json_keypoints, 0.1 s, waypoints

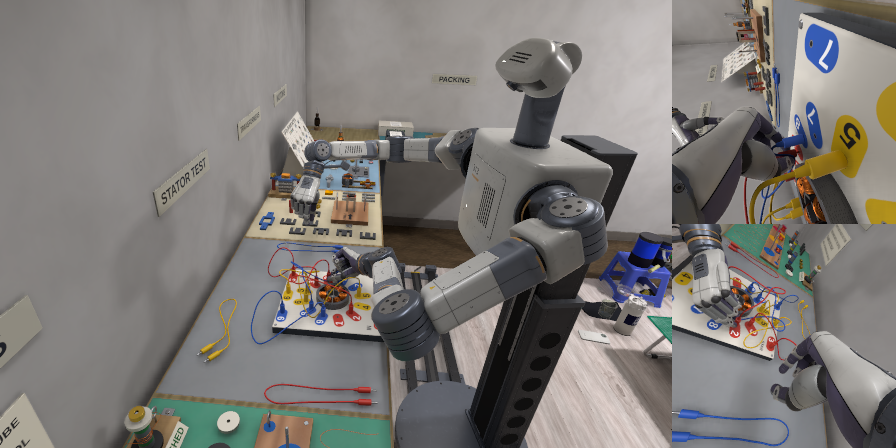R 521 -314 157, 0 0 -100, 43 90 0, 8, tips 15 30 125, 15 63 125, 6 43 74, -10 40 66, -21 39 59. L 458 -154 48, 78 -14 -61, 17 98 0, 0, tips 13 -38 124, 16 -59 126, 7 -45 64, -10 -42 58, -21 -41 53. Base. Camera 550 777 744, -9 -87 -48, -100 9 3
{"right": {"points": [521.5, -314.3, 277.2, 515.0, -326.9, 157.2, 527.0, -301.3, 157.2], "thumb": [15.0, 30.1, 124.5], "index": [15.3, 63.2, 125.2], "middle": [6.5, 43.4, 74.2], "ring": [-9.8, 39.9, 66.0], "little": [-21.4, 38.8, 59.2]}, "left": {"points": [364.9, -137.6, 121.1, 460.2, -144.5, 47.9, 456.7, -164.2, 47.9], "thumb": [13.0, -37.8, 124.1], "index": [15.5, -59.2, 126.1], "middle": [6.9, -44.6, 63.8], "ring": [-10.2, -41.9, 58.1], "little": [-21.5, -40.8, 52.6]}, "base": [0.0, 0.0, 0.000]}

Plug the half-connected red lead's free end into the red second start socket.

{"right": {"points": [522.7, -314.4, 276.6, 515.9, -327.2, 156.6, 528.2, -301.1, 156.6], "thumb": [15.2, 29.8, 124.0], "index": [15.6, 63.8, 125.1], "middle": [6.5, 43.4, 74.3], "ring": [-9.8, 39.9, 65.5], "little": [-20.7, 38.9, 59.1]}, "left": {"points": [366.1, -137.5, 117.5, 462.4, -140.0, 44.7, 457.8, -166.4, 44.4], "thumb": [15.4, -30.5, 124.2], "index": [15.5, -62.2, 125.1], "middle": [6.8, -42.8, 70.7], "ring": [-10.2, -39.9, 65.1], "little": [-21.8, -40.5, 56.4]}, "base": [0.0, -0.1, 0.000]}
